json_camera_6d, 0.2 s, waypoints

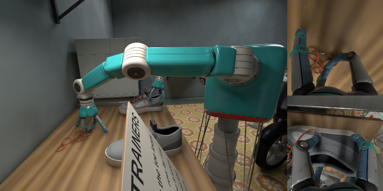R 71 31 892, -23 97 -1, 79 18 -58, 88, tips 0 -56 123, 57 0 124, 0 46 123, -52 0 125. L -254 162 675, 2 96 29, 36 -28 89, 0, tips 0 4 113, 86 0 116, 0 -5 113, -86 0 116. Base. Camera 364, -3 -95 -30
{"right": {"position": [0.071, 0.031, 0.892], "rotation": [0.563, 0.141, 0.814, 0.794, 0.183, -0.580], "gripper": 0.088, "thumb": [0.000, -0.056, 0.123], "index": [0.057, 0.000, 0.124], "middle": [0.000, 0.046, 0.123], "ring": [-0.052, 0.000, 0.125]}, "left": {"position": [-0.254, 0.162, 0.675], "rotation": [-0.933, -0.083, 0.350, 0.359, -0.281, 0.890], "gripper": 0.000, "thumb": [0.000, 0.004, 0.113], "index": [0.086, 0.000, 0.116], "middle": [0.000, -0.005, 0.113], "ring": [-0.086, 0.000, 0.116]}, "base": [0.000, 0.000, 0.000]}

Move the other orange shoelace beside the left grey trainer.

{"right": {"position": [0.070, 0.035, 0.894], "rotation": [0.561, 0.145, 0.815, 0.794, 0.187, -0.579], "gripper": 0.069, "thumb": [0.000, -0.052, 0.124], "index": [0.051, 0.000, 0.124], "middle": [0.000, 0.040, 0.123], "ring": [-0.047, 0.000, 0.125]}, "left": {"position": [-0.255, 0.162, 0.675], "rotation": [-0.934, -0.083, 0.349, 0.358, -0.282, 0.890], "gripper": 0.000, "thumb": [0.000, -0.015, 0.093], "index": [0.081, 0.000, 0.119], "middle": [0.000, 0.022, 0.083], "ring": [-0.080, 0.000, 0.120]}, "base": [0.000, 0.000, 0.000]}
